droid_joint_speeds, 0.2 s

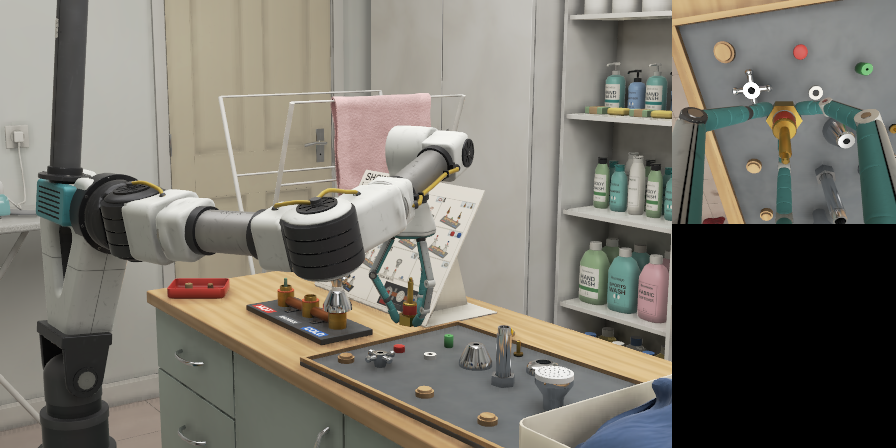R joints 106 79 -85 102 -85 104 -118, 456 -408 974, 0 1 -100, 79 -62 -1, 29, tips 0 -21 199, 18 10 199, -18 11 199. Torso joints 273. Base. Camera -575 -1607 1430, 58 79 -18, 81 -59 -1

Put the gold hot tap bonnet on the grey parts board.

[-0.21, 0.24, -0.05, -0.17, -0.16, -0.23, -0.08, 0.92, 0.000, 0.000, 0.000, 0.000, 0.000, 0.000, 0.000, 0.000, 0.000, 0.000, 0.000, 0.000, 0.00]
